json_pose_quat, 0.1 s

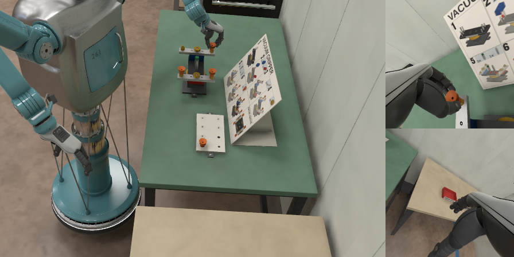R 338 -455 1153, 0 0 -100, 100 0 0, 96, tips 15 -12 123, 21 106 124, 4 106 125. L 364 473 1025, -1 0 -100, -53 -85 0, 22, tips 15 -29 124, 21 -65 125, 4 -66 125. Base. Camera 973 -1061 2198, -27 63 -72, 88 47 8
{"right": {"position": [0.338, -0.455, 1.153], "rotation": [0.000, 0.707, 0.707, 0.001], "gripper": 0.096, "thumb": [0.015, -0.012, 0.123], "index": [0.021, 0.106, 0.124], "middle": [0.004, 0.106, 0.125]}, "left": {"position": [0.364, 0.473, 1.025], "rotation": [0.000, -0.962, 0.274, 0.005], "gripper": 0.022, "thumb": [0.015, -0.029, 0.124], "index": [0.021, -0.065, 0.125], "middle": [0.004, -0.066, 0.125]}, "base": [0.000, 0.000, 0.000]}

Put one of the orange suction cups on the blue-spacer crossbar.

{"left": {"thumb": [0.015, -0.028, 0.124], "index": [0.021, -0.066, 0.125], "middle": [0.004, -0.067, 0.125]}}
